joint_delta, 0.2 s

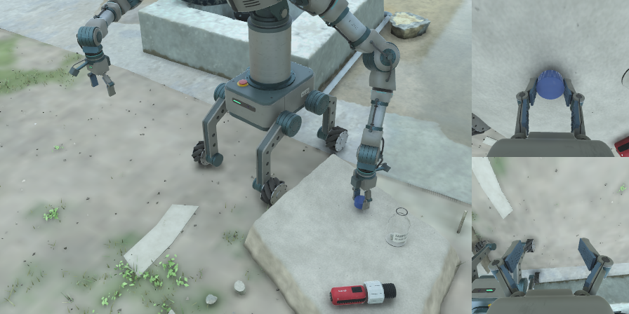R joints 59 57 -42 101 61 -89 31, 528 -368 456, 0 0 -100, 0 -100 0, 96. L joints -8 40 -7 66 56 -31 138, 122 521 130, 1 0 -100, 38 93 0, 46. Torso joints 41. Base. Camera 1340 1121 1421, -55 -55 -63, -68 73 -5

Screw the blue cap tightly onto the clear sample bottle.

R500500500500500500500500 L410552537589558526517491 B500500500
